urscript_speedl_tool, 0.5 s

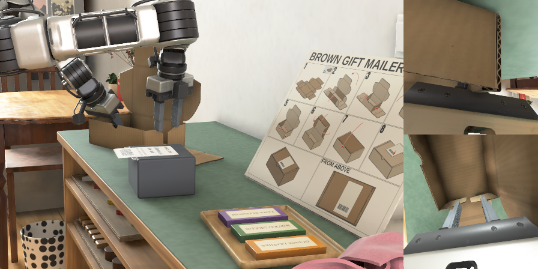R -81 267 1439, -9 98 18, 68 -7 73, 45. L -216 314 1604, 45 76 46, -73 1 69, 12. Base. Camera 340, 0 20 98, 100 -1 0

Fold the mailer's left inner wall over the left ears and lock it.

speedl(in_tool([-0.068, -0.001, -0.104, -0.04, -0.18, -0.72]), a=5) # right
rq_move(168) # right
speedl(in_tool([-0.005, -0.005, -0.006, 0.00, 0.00, 0.00]), a=5) # left
rq_move(226) # left
set_base([0.000, 0.000, 0.000])
